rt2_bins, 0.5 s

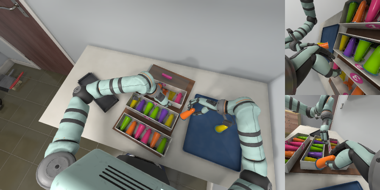R 487 -166 149, -34 43 -84, 57 80 17, 16, tips 13 25 104, 18 53 105, 3 55 105. L 508 -19 129, 39 -4 -92, 37 92 12, 37, tips 12 -14 104, 17 -63 105, 4 -63 105. Base. Camera 237 -29 760, 39 17 -91, 31 -95 -5

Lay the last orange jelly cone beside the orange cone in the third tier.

0 163 182 150 179 166 133 249 128 128 128 128 128 128 128 128 128 77 109 133 97 80 96 139 128 128 128 128 128 128 128 128 128 128 128 128
